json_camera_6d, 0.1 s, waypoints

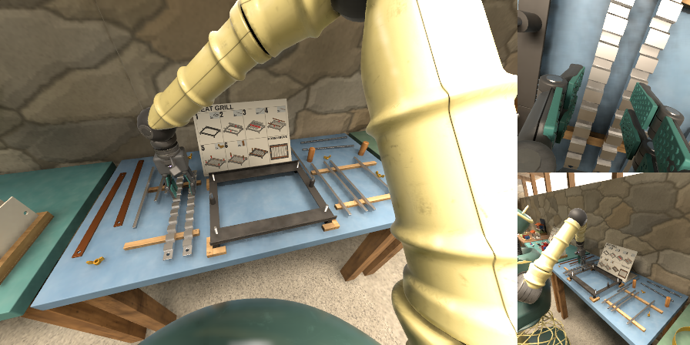R -259 53 591, 0 76 65, -97 15 -18, 49. Base. Head -1 41. Camera 522, 0 -76 -65
{"arm": {"position": [-0.259, 0.053, 0.591], "rotation": [0.232, 0.636, -0.736, -0.973, 0.151, -0.176], "gripper": 0.049}, "base": [0.000, 0.000, 0.000], "head": [-0.018, 0.708]}

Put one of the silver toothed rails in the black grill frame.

{"arm": {"position": [-0.253, 0.060, 0.598], "rotation": [0.227, 0.638, -0.736, -0.974, 0.149, -0.171], "gripper": 0.043}, "base": [0.000, 0.000, 0.000], "head": [-0.004, 0.708]}
